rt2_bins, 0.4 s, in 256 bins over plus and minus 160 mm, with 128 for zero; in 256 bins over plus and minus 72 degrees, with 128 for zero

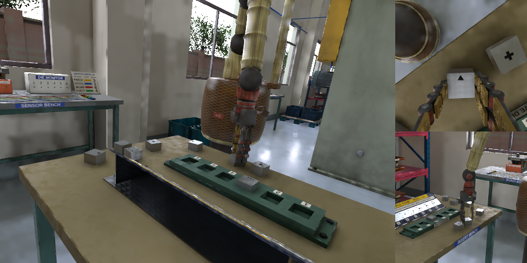R 460 238 891, -1 0 -100, 65 76 0, 46. Base. Camera 1219 521 1176, -82 -51 -26, -55 83 10

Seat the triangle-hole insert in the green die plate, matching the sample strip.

0 129 128 133 128 128 127 184 128 128 128
